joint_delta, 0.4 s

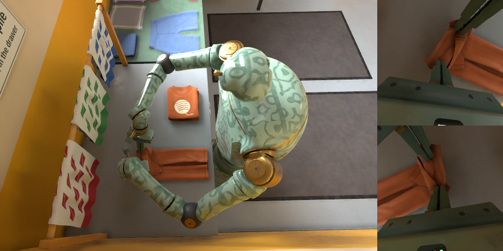R joints 78 21 -80 91 -131 77 -27, 543 21 905, 16 43 -89, 95 -30 3, 4. L joints 61 23 -48 90 101 -122 6, 558 114 905, 6 -22 -97, -99 -11 -4, 2. Torso joints 312. Base. Camera 345 369 1896, -4 -41 -91, -99 12 -1

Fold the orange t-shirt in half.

R488534534542549479458499 L564503443502599420566499 B500500500
